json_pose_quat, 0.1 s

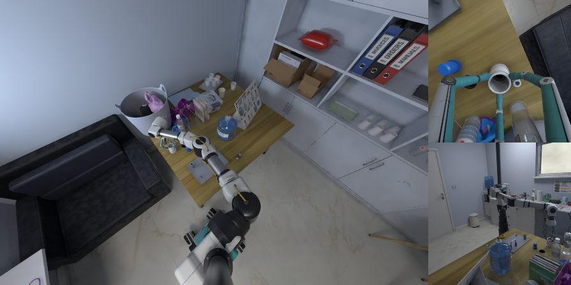R 764 -210 84, 0 0 -100, 88 47 0, 46, tips 0 -29 199, 25 14 199, -26 14 199. Base. Head -43 57. Camera 59 -54 1121, 39 -36 -84, -68 -73 0
{"arm": {"position": [0.764, -0.210, 0.084], "rotation": [0.002, 0.512, 0.859, 0.001], "gripper": 0.046, "thumb": [0.000, -0.029, 0.199], "index": [0.025, 0.014, 0.199], "middle": [-0.026, 0.014, 0.199]}, "base": [0.000, 0.000, 0.000], "head": [-0.750, 1.001]}

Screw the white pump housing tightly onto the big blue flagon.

{"arm": {"position": [0.764, -0.211, 0.084], "gripper": 0.028, "thumb": [0.000, -0.002, 0.190], "index": [-0.009, -0.005, 0.185], "middle": [0.008, -0.005, 0.186]}}
